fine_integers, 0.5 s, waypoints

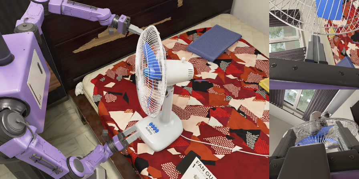R 488 -26 251, 91 33 27, -11 80 -60, 94. L 583 392 545, 84 -47 -27, -15 29 -95, 0. Base. Camera 453 -767 1361, 4 68 -73, 99 -13 -6
48795,-2618,25088,-6332,11436,-2737,9385,58344,39186,54473,-8787,18672,-12650,0,0,0,0

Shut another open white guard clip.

48801,-2624,25084,-6336,11421,-2736,9400,60980,39041,53990,-8752,18708,-12671,27,1,-1,0
